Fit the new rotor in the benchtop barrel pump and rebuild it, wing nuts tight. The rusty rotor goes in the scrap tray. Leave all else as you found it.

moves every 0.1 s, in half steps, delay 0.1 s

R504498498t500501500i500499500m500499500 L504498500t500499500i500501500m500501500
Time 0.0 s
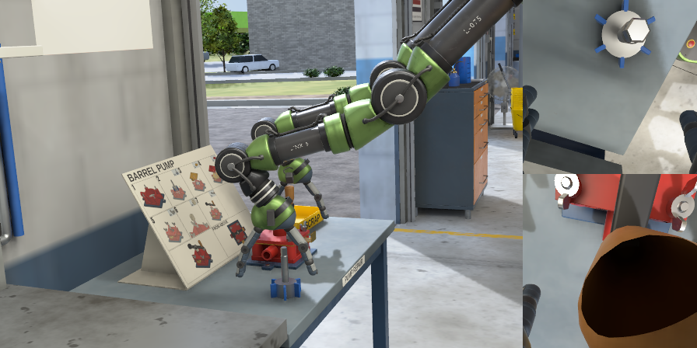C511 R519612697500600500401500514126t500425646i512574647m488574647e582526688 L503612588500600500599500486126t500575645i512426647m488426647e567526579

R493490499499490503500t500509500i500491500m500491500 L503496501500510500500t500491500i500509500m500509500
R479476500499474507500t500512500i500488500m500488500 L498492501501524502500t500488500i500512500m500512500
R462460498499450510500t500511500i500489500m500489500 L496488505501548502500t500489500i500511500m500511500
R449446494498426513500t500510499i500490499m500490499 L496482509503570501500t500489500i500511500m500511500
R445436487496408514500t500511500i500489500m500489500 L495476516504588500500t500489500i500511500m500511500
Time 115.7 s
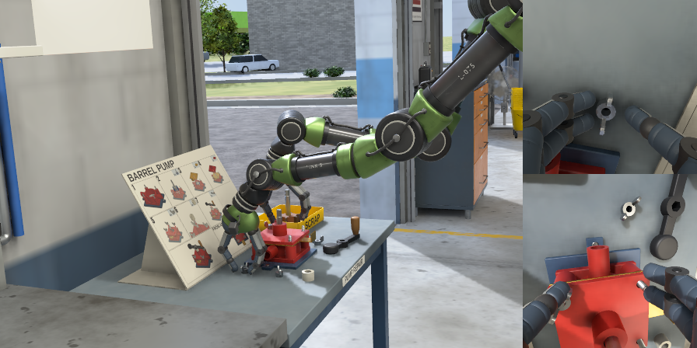C511 R513610683521597493591478464067t500455646i512539647m488539646e604563679 L484629645500600499404500528027t500522645i512478647m488478646e575548600

Rt500529495
Rt500529495
Rt500529495
Rt500529494
R510500481t500530494 Lt500495500i500505500m500505500
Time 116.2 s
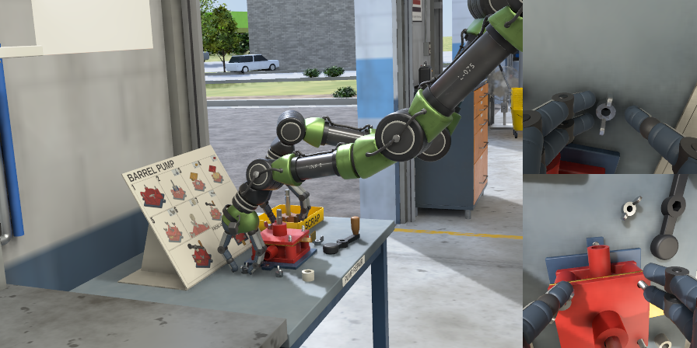C511 R513610683521597493591478464065t500457646i512539647m488539646e604563679 L484629645500600499404500528027t500522645i512478647m488478647e575548600

R506500490 L506498494500498500500
R501500497t500530494 L506500494t500495500i500505500m500506500
R495498503 Lt500495500i500506500m500505500
R494490506 Lt500495500i500505500m500505500
R496476502 L505500497t500495500i500506500m500505500
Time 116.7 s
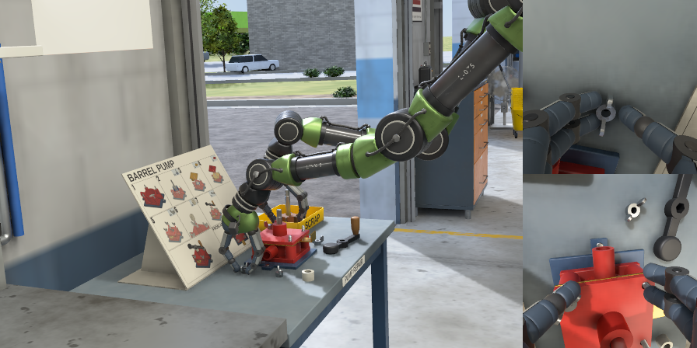C511 R512610684522597493591477465055t500466645i512539647m488539646e602563680 L484629645500600499404500527014t500516645i512485647m488485647e575548600

R500460496t500518495 L505500497t500495500i500506500m500505500
R501446493t500506498 Lt500499499i500501499m500501499
R502446499501502502500t500483504 Lt500493497i500505498m500505498
R516468509503516505500t500477505 Lt500488494i500508496m500509496
R535496518507532510500t500480503 Lt500485493i500511495m500512495
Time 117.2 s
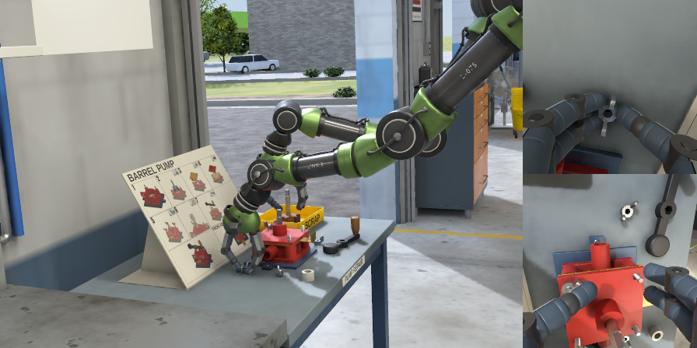C511 R512603684522597493591477466046t500475643i512539647m488539646e600561680 L484629644500600500404500527009t500514645i512488647m488487647e574547601

R554528523509544513500t500489501 L502496499
R564550527512548514500 L502494499t500487495
R568562529512550514500 L502490499t500488495
R567566527512550514500 L502484499
R562562526512550514500 L504478498
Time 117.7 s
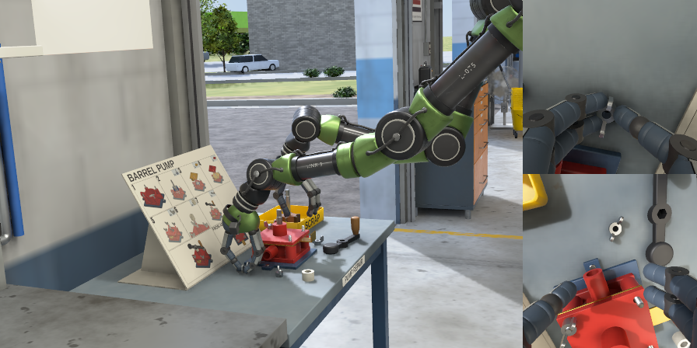C511 R521609689512599494579487440061t500460645i512539647m488539646e612567680 L484629645500600499404500527006t500512644i512489646m488488646e574547601

R554552521512550514500 L504468500
R545538516512550514500 L505452504503504501500
R534524513511546512500 L508434514500506500500
R523514508509532509500 L513412529500508500500
L521400548500510500500
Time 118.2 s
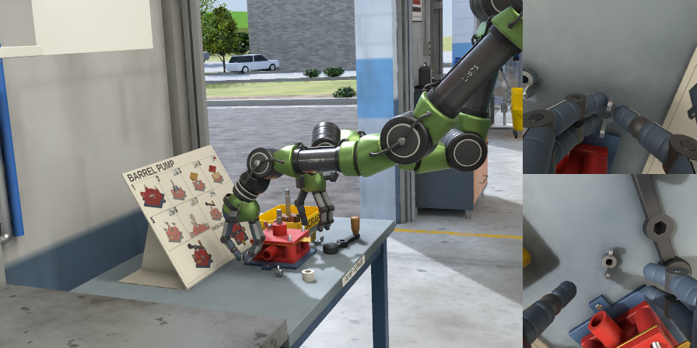C511 R530618693502600499556498417061t500460645i512539647m488539646e625571679 L484621646500600500404500529006t500512644i512489646m488488646e576549600

L531406570500510500500
L537424585500510500500
R502498499 L536454583500510500500
L531482570500510500500
L521506543
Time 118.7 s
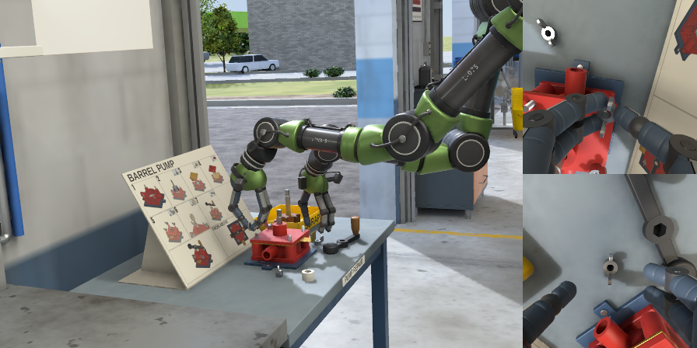C511 R531619694500600501552500414061t500460645i512539647m488539646e626572679 L490606659500600500406500535006t500512644i512489646m488488646e579549605

L511518521
L506518506
L504510498502500499500
hold
L503500496
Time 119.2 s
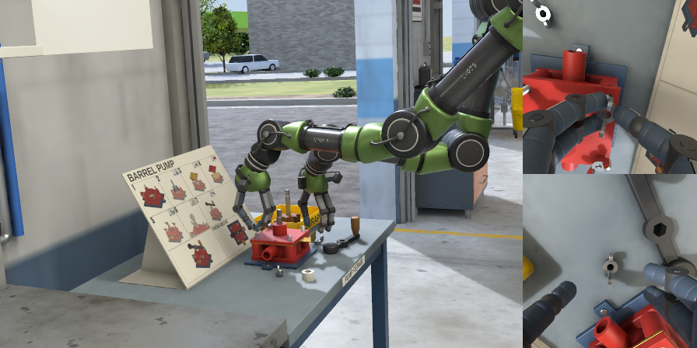C511 R531619694501600501552500414061t500460645i512539647m488539646e626572679 L492609664500600500407500537006t500512644i512489646m488488646e579548607

hold
hold
Lm500513494
hold
L501500497500500496500
L498502496503500489500
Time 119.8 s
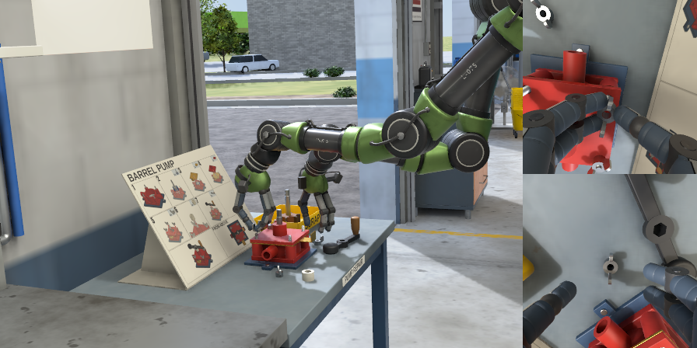C511 R531619694501600501552500414061t500460645i512539647m488539646e626572679 L492609663500600500407500537006t500512644i512489646m488488646e579548607

L498502496502500487500
L498502496
L502504499502500495500
L504508498
L502508499
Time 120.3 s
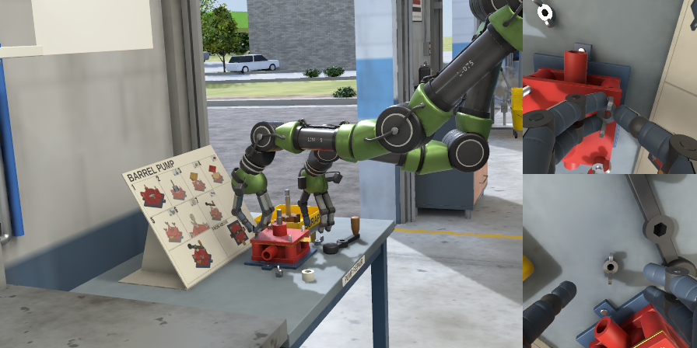C511 R531619694501600501552500414061t500460645i512539647m488539646e626572679 L491610663506600501407506537006t500512644i512489646m488488646e576545608

L502510499
L501510497
L501512497
L501508497
hold
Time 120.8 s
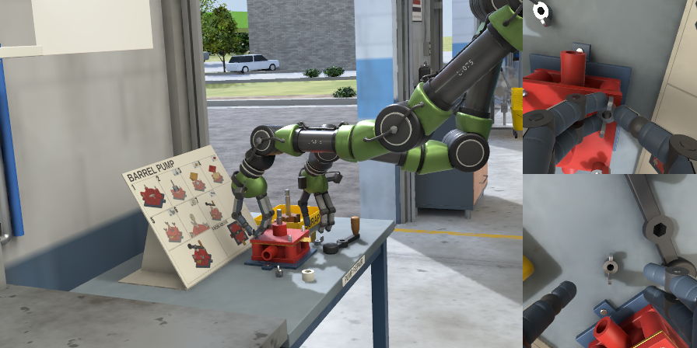C511 R531619694501600501552500414061t500460645i512539647m488539646e626572679 L491612663507600502407506537006t500512644i512489646m488488646e575545608

L504502498
hold
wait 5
R503514501498508501500t500506500i500494500m500494500 L504500498t500492497i500506498m500509497
R504530503498516501500t500512500i500488500m500488500 L504500500499500498500t500498499i500501499m500502499
R505544504498524501500t500512500i500488500m500488500 L508498498497500495500t500501500i500499500m500499500
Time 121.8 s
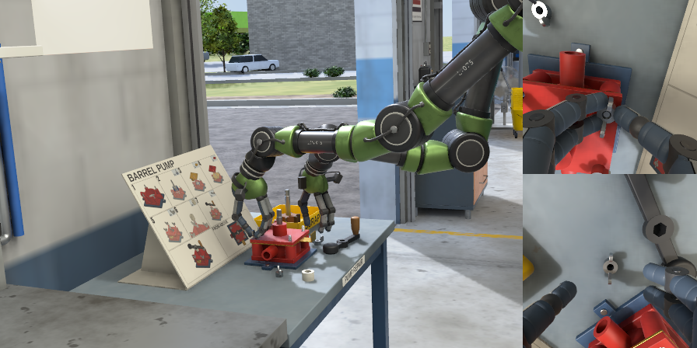C511 R531619694500600500550500414056t500463645i512536647m488536646e626572679 L491613663507600502407506537007t500512644i512490646m488488646e575545608

R504546503500524500500t500512500i500488500m500488500 L510494497493500492500t500502500i500498500m500497500
R503542501500518500500t500504499i500497499m500497499 L516490496491500487500t500503500i500497500m500496500
R504534498t500514496i500489497m500490498 L523486492488502482500t500504500i500493500m500494500
R504522498t500502500i500498500m500499500 L529480491486502478500t500514500i500485501m500487501
R504510498501502502500t500511497i500490498m500491498 L535478493486502478500t500523499i500478501m500480500
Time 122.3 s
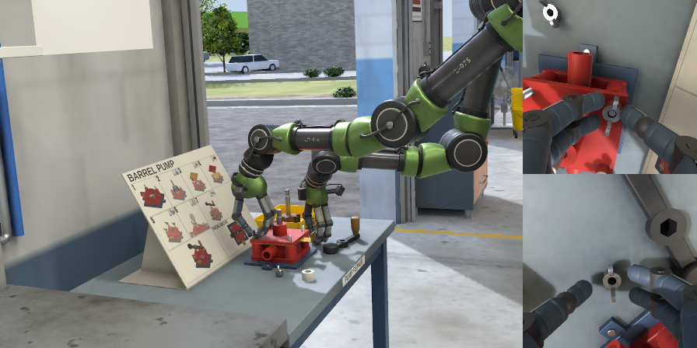C511 R531628694500600500540499408025t500480643i512521645m488522645e625571679 L493612663514599497408514537021t500521646i512484646m488482646e573541610

Rt500497502i500501501m500500501 L536482503t500529497i500476500m500477500
Rt500506498i500495499m500494499 L535488515493500492500t500525497i500482500
Rt500494502i500504501m500503501 L544494517t500507500
Ri500503501m500503501 L553498510t500496501
L554498487t500492502
